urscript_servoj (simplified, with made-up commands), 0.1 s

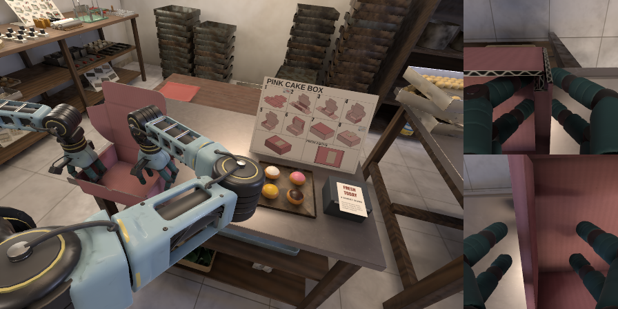R joints 77 37 -86 103 -101 88 158, 453 -111 907, 0 1 -100, 3 100 1, 64, tips 19 -39 131, 19 41 131, -19 38 131, -19 -39 131. L joints 76 39 -92 111 -104 84 161, 414 108 878, 0 0 -100, 2 100 0, 12, tips 18 14 131, 19 -14 131, -19 -13 131, -19 14 131. Torso joints 705. Base. Camera 44 -417 1447, 74 15 -66, 26 -96 8
right: servoj([1.3467, 0.6473, -1.5072, 1.8006, -1.7624, 1.5295, 2.7504])
right: rq_move(110)
right: set_thumb([0.019, -0.039, 0.131])
right: set_index([0.019, 0.041, 0.131])
right: set_middle([-0.019, 0.038, 0.131])
right: set_ring([-0.019, -0.039, 0.131])
left: servoj([1.3330, 0.6829, -1.6045, 1.9323, -1.8133, 1.4652, 2.8119])
left: rq_move(228)
left: set_thumb([0.018, 0.014, 0.131])
left: set_index([0.019, -0.014, 0.131])
left: set_middle([-0.019, -0.013, 0.131])
left: set_ring([-0.019, 0.014, 0.131])
set_torso([0.705])
set_base([0.000, 0.000, 0.0000])

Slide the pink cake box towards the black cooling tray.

right: servoj([1.4284, 0.7286, -1.4372, 1.8779, -1.6596, 1.6375, 2.7084])
right: rq_move(115)
right: set_index([0.019, 0.039, 0.132])
right: set_middle([-0.019, 0.038, 0.132])
left: servoj([1.3376, 0.6555, -1.5920, 1.8316, -1.7947, 1.4618, 2.7593])
left: rq_move(234)
left: set_thumb([0.018, 0.016, 0.131])
left: set_index([0.019, -0.009, 0.131])
left: set_middle([-0.019, -0.008, 0.131])
left: set_ring([-0.019, 0.010, 0.131])
set_base([0.000, 0.000, -0.0001])
